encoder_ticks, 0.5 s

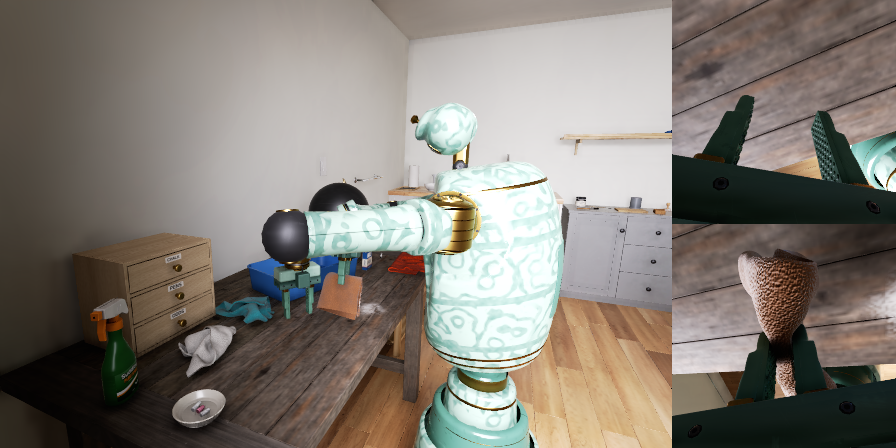R joints 82 26 -79 112 109 -102 117, 422 -25 141, 0 24 -97, -3 -97 -24, 15. L joints 102 49 -103 116 115 -94 59, 444 210 132, 0 -1 -100, -59 -80 1, 51. Torso joints 277. Base. Camera -25 981 539, 42 -89 -19, -91 -42 0
2976,2349,1148,3327,3290,887,3378,15,3207,2610,877,3369,3351,975,2718,51,277,0,0,2048

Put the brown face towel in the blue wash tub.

3051,2390,1172,3307,3379,864,3379,10,3207,2610,877,3370,3351,975,2718,51,277,0,0,2048
